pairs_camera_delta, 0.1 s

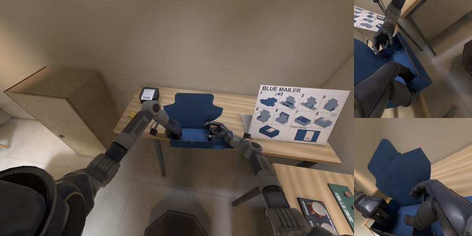R 163 70 732, -98 7 18, 5 -81 58, 46, tips 15 17 124, 24 78 125, 6 79 125, -10 40 67, -22 39 59. L -24 110 751, -10 62 77, -99 -13 -2, 10, tips 16 -33 124, 23 -58 123, 6 -58 123, -10 -43 52, -22 -41 50. Base. Camera 666, 0 -66 -75

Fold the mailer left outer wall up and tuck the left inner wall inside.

R: position x=-2 y=+5 z=+7 rotation rx=-0.9 ry=-0.2 rz=+0.2 grip=+4 thumb thumb_x=-7 thumb_y=-4 thumb_z=-1 index index_x=+0 index_y=+0 index_z=+0 middle middle_x=-2 middle_y=-2 middle_z=+0 ring ring_x=+0 ring_y=+0 ring_z=+0 little little_x=+0 little_y=+1 little_z=-1 | L: position x=-5 y=+13 z=+13 rotation rx=-2.2 ry=+0.0 rz=-1.4 grip=+1 thumb thumb_x=-1 thumb_y=-1 thumb_z=+0 index index_x=+1 index_y=-4 index_z=+2 middle middle_x=+1 middle_y=-5 middle_z=+2 ring ring_x=+0 ring_y=+2 ring_z=+8 little little_x=+1 little_y=+2 little_z=+5 | base forward=+0 left=+0 turn_left=+0.0
